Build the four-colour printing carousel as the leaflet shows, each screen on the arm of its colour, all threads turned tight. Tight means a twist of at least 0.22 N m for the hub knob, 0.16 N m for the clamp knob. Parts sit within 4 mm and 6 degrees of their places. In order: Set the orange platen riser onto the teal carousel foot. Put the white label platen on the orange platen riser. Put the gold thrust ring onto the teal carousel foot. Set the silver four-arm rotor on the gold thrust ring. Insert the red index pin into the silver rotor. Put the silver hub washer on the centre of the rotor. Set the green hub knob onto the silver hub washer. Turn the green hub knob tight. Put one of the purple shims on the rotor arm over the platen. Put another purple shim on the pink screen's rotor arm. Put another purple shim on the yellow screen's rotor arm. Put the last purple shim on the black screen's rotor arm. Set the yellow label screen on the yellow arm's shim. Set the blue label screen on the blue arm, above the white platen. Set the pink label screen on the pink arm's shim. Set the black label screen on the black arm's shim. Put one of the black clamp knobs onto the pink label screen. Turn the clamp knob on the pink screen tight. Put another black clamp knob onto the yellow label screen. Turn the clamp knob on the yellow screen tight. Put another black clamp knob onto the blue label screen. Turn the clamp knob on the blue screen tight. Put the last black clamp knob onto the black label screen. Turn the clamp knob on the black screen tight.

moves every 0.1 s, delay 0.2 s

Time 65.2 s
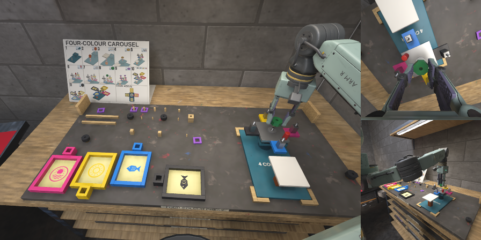C543 R579600354500600500410500544032e585558266

hold
R500504501
R500509501
R500512501
R500511500
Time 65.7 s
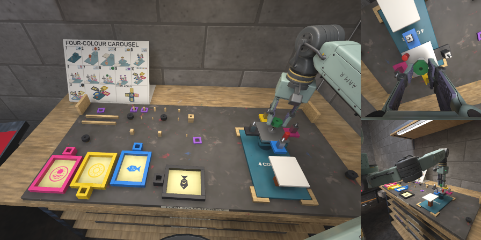C543 R579600354500600500410500543032e585559266

R500507500
hold
hold
R500501500500524500500
R500501500500547500500
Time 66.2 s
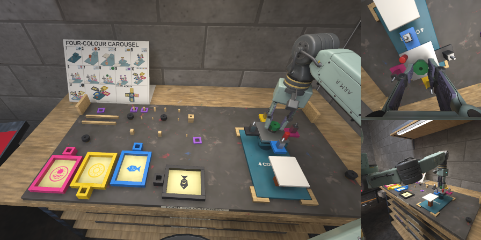C543 R579604354500600500410500543032e586561266

R500501500500558500500
R500501501500558500500
R500501501500559500500
R500501501500559500500
R500501501500560500500
